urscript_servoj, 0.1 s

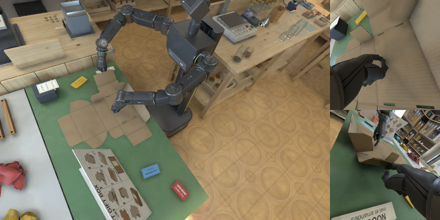R joints 82 65 -103 88 124 -36 -47, 534 -293 52, -1 14 -99, 66 74 10, 0, tips 28 66 79, 31 100 98, 4 34 53, -8 32 49, -18 31 46. L joints 84 14 -106 57 102 -57 -24, 596 54 28, -15 31 -94, -41 85 34, 0, tips 28 -65 80, 25 -94 100, 4 -34 54, -8 -31 49, -19 -32 46. Torso joints 691. Base. Camera 843 604 1036, -43 -34 -84, -79 59 16
servoj([1.4231, 1.1428, -1.8053, 1.5327, 2.1693, -0.6321, -0.8269]) # right
rq_move(255) # right
set_thumb([0.028, 0.066, 0.079]) # right
set_index([0.031, 0.100, 0.098]) # right
set_middle([0.004, 0.034, 0.053]) # right
set_ring([-0.008, 0.032, 0.049]) # right
set_little([-0.018, 0.031, 0.046]) # right
servoj([1.4664, 0.2418, -1.8439, 0.9936, 1.7775, -0.9949, -0.4249]) # left
rq_move(255) # left
set_thumb([0.028, -0.065, 0.080]) # left
set_index([0.025, -0.094, 0.100]) # left
set_middle([0.004, -0.034, 0.054]) # left
set_ring([-0.008, -0.031, 0.049]) # left
set_little([-0.019, -0.032, 0.046]) # left
set_torso([0.691])
set_base([0.000, 0.000, 0.0000])

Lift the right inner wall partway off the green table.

servoj([1.1968, 1.1309, -1.6558, 1.4988, 2.3966, -0.5168, -1.1022]) # right
set_index([0.031, 0.103, 0.096]) # right
servoj([1.4541, 0.2069, -1.8627, 0.9452, 1.7720, -1.0220, -0.4312]) # left
set_index([0.025, -0.096, 0.101]) # left
set_middle([0.005, -0.033, 0.054]) # left
set_little([-0.018, -0.031, 0.047]) # left
set_base([0.000, 0.000, -0.0002])
